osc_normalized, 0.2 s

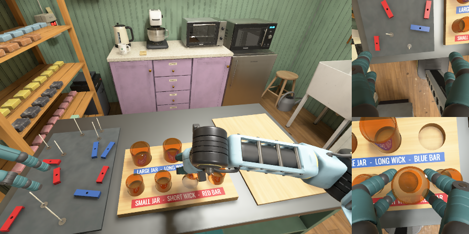R 437 -70 117, 45 1 -89, 4 -100 0, 37, tips 19 -26 130, 19 27 130, -19 26 130, -19 -26 130. L 322 322 265, 21 0 -98, 0 -100 0, 112, tips 19 66 131, 19 -66 131, -19 -66 131, -19 66 131. Base. Camera 139 -1 548, 78 -3 -62, -4 -100 0

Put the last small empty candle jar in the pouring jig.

[-0.009, 0.009, -0.111, 0.000, 0.000, 0.000, 0.61, 0.000, 0.000, 0.000, 0.000, 0.000, 0.000, 0.000, 0.000, 0.000, 0.000, 0.000, 0.000, 0.000, -0.004, 0.001, 0.000, 0.000, 0.000, -1.00, 0.000, 0.000, 0.000, 0.000, 0.000, 0.000, 0.000, 0.000, 0.000, 0.000, 0.000, 0.000, 0.000, 0.000, 0.000]
